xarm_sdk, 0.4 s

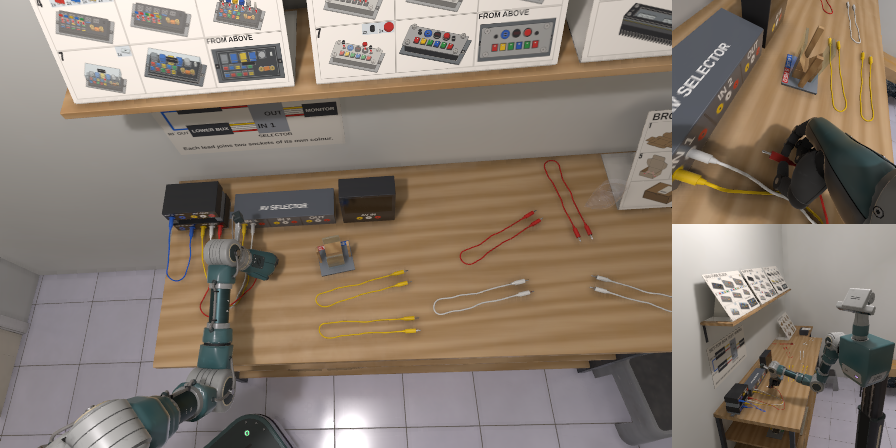R 352 -546 37, 39 9 -92, -67 -65 -35, 0, tips 17 35 106, 20 56 108, 7 44 64, -10 41 58, -22 41 52. Base. Camera -218 -510 1276, 37 -20 -91, -65 -76 -10
arm.set_servo_cartesian([352.2, -545.8, 36.7, -159.1, -11.0, -50.1])
arm.set_gripper_position(0)
arm.move_thumb(17.5, 34.8, 105.7)
arm.move_index(19.7, 55.5, 107.9)
arm.move_middle(6.6, 44.0, 64.0)
arm.move_ring(-10.0, 40.8, 57.6)
arm.move_little(-21.7, 40.6, 52.1)
base.move(0.0, 0.0, 0.0)

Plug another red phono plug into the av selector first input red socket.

arm.set_servo_cartesian([363.0, -549.2, 37.5, -154.5, -10.3, -43.9])
arm.set_gripper_position(2)
arm.move_thumb(18.6, 43.0, 101.7)
arm.move_index(20.6, 47.4, 102.7)
arm.move_middle(6.6, 44.9, 62.9)
arm.move_ring(-9.9, 42.8, 55.6)
arm.move_little(-21.6, 41.6, 51.2)
